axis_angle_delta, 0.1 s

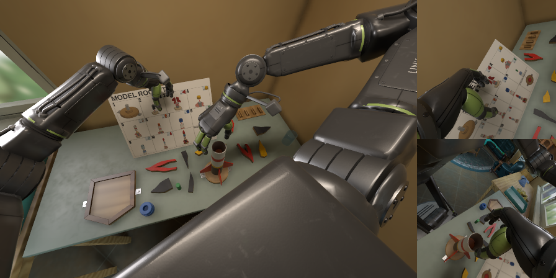R 281 -203 269, -2 -1 -100, 0 100 -1, 72, tips 15 3 125, 24 90 125, 6 90 125, -10 40 66, -22 39 60. L 536 -150 275, -1 0 -100, -62 78 0, 62, tips 15 -8 125, 24 -85 126, 7 -85 126, -10 -40 66, -22 -39 60. Base. Camera 82 -42 674, 46 -31 -83, -56 -83 0

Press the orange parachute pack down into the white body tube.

right position: -0.1 0.5 0.6; rotation: 0.84 0.53 0.10 0.1; gripper: 7.2; thumb: 0.0 -0.1 0.0; index: 0.0 0.0 0.0; middle: 0.0 0.0 0.0; ring: 0.0 0.0 0.0; little: 0.0 0.0 0.0
left position: 0.0 0.0 0.0; gripper: 6.2; thumb: 0.0 0.0 0.0; middle: 0.0 -0.1 0.0; ring: 0.0 0.0 0.0; little: 0.1 0.0 -0.1
base: 0.0 0.0 0.0
